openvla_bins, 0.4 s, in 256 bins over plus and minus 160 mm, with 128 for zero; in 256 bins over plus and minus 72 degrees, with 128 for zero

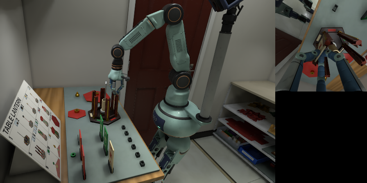R -137 4 1064, -11 91 41, -93 6 -37, 0, tips 0 -11 147, 6 3 146, -6 3 146. Base. Camera 626, 13 -91 -40

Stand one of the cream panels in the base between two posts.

128 131 129 128 128 128 23 128 128 127 129 128 129 127 128 128 128 128 128
